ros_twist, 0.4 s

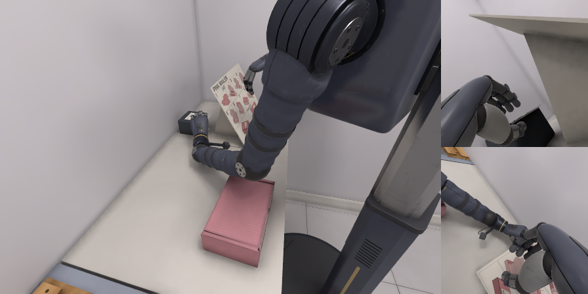R 401 -50 262, 4 8 -100, 50 86 9, 34, tips 15 23 124, 21 71 125, 4 72 125, -13 72 122, -28 74 109. L 627 55 82, 75 -54 -39, -32 23 -92, 25, tips 15 -27 124, 21 -67 126, 4 -67 125, -12 -68 122, -27 -70 109. Base. Camera -113 552 543, 65 -51 -56, -64 -77 -4

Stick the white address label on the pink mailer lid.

right_twist: {linear: {x: 0.000, y: 0.000, z: 0.000}, angular: {x: 0.00, y: 0.00, z: 0.00}}
right_gripper: {position: 0.034}
right_thumb: {thumb_x: 0.000, thumb_y: 0.000, thumb_z: 0.000}
right_index: {index_x: 0.000, index_y: 0.000, index_z: 0.000}
right_middle: {middle_x: 0.000, middle_y: 0.000, middle_z: 0.000}
right_ring: {ring_x: 0.000, ring_y: 0.000, ring_z: 0.000}
right_little: {little_x: 0.000, little_y: 0.000, little_z: 0.000}
left_twist: {linear: {x: 0.056, y: -0.044, z: -0.005}, angular: {x: 0.00, y: 0.00, z: 0.00}}
left_gripper: {position: 0.025}
left_thumb: {thumb_x: 0.000, thumb_y: 0.000, thumb_z: 0.000}
left_index: {index_x: 0.000, index_y: 0.000, index_z: 0.000}
left_middle: {middle_x: 0.000, middle_y: 0.000, middle_z: 0.000}
left_ring: {ring_x: 0.000, ring_y: 0.000, ring_z: 0.000}
left_little: {little_x: 0.000, little_y: 0.000, little_z: 0.000}
cmd_vel: {linear: {x: 0.000, y: 0.000}, angular: {z: 0.000}}
